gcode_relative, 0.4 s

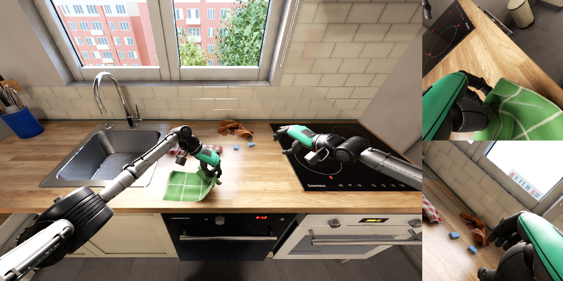R 550 -267 334, 43 21 -88, 80 37 48, 42, tips 15 18 124, 21 76 125, 4 75 126, -13 76 121, -28 77 109. L 505 7 208, 0 3 -100, 5 100 3, 0, tips 19 -58 118, 21 -74 125, 3 -45 124, -13 -57 122, -28 -58 110. Base. Head 0 39. Camera 88 0 733, 77 0 -63, 0 -100 0

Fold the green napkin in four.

T1 G91 G1 X0.0 Y0.0 Z0.0 A0.0 B0.0 C0.0 S42.4
T2 G91 G1 X0.7 Y1.6 Z2.7
